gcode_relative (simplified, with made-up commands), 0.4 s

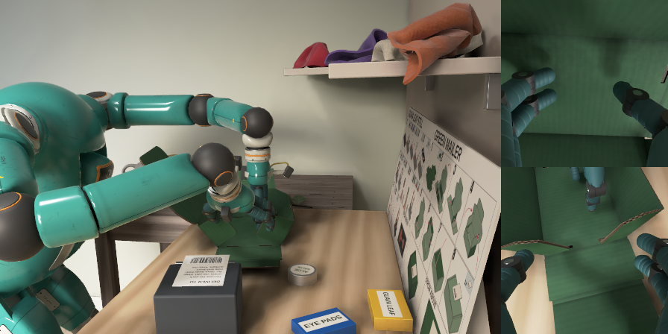R 530 -196 894, 13 74 -66, 98 -18 -1, 100, tips 0 -59 146, 12 58 147, -12 58 146. L 561 -53 845, -1 0 -100, 1 -100 0, 56, tips 0 37 146, 12 -36 147, -12 -36 147. Base. Camera 595 -1070 1192, -5 98 -21, 100 4 -4

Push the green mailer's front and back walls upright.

T1 G91 G1 X0.0 Y-0.8 Z-5.7 A0.7 B-0.9 C1.9 S100.3
T2 G91 G1 X0.5 Y0.4 Z-20.6 A0.0 B0.0 C0.0 S56.2
